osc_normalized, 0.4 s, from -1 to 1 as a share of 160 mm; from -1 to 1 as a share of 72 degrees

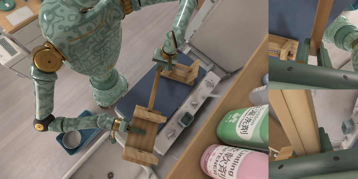R 583 -171 1085, 89 45 0, 0 1 -100, 26. L 424 132 1152, 5 -12 -99, -89 -46 1, 18. Base. Camera 501 -222 1776, -15 26 -95, 73 68 7

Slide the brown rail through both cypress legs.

[0.000, 0.000, 0.000, 0.000, 0.000, 0.000, 0.71, 0.047, -0.050, 0.026, 0.000, 0.000, 0.000, 1.00, 0.000, 0.000, 0.000]
